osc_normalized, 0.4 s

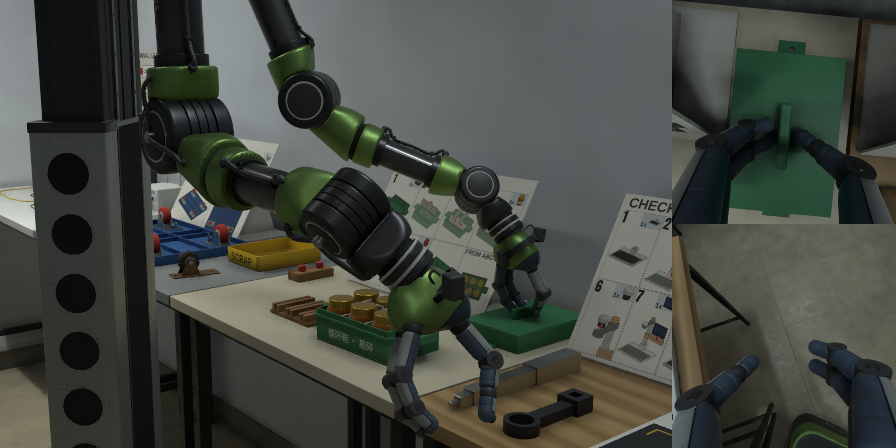R 425 -552 152, 22 -47 -86, -90 -43 0, 53, tips 0 -36 146, 12 35 147, -12 34 147. L 613 161 54, 22 22 -95, 65 -76 -3, 23, tips 0 21 145, 12 -19 147, -12 -19 146. Base. Camera 350 -1375 507, -5 98 -19, 100 5 0

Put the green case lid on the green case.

[0.000, 0.000, 0.000, 0.000, 0.000, 0.000, 0.15, 0.000, 0.000, 0.000, 0.000, 0.000, 0.000, 0.000, 0.000, 0.000, 0.000, 0.000, 0.000, 0.000, 0.000, 0.000, 0.81, 0.000, -0.045, 0.000, 0.000, 0.044, 0.000, 0.000, 0.027, -0.003, 0.000, 0.000, 0.000]
